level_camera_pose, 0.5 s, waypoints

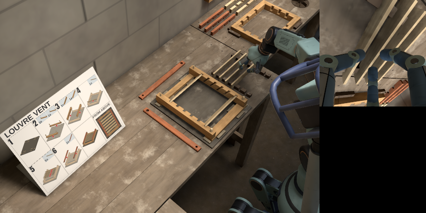R 397 1190 1180, -29 92 26, -68 -39 62, 28, tips 0 -22 147, 19 11 147, -19 11 147. Base. Camera 1260, 0 78 62, 100 0 0
R599797545471592526432461562028t500500500i500500500m500500500 B500500500

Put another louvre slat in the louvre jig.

R600807545472592526432462563029
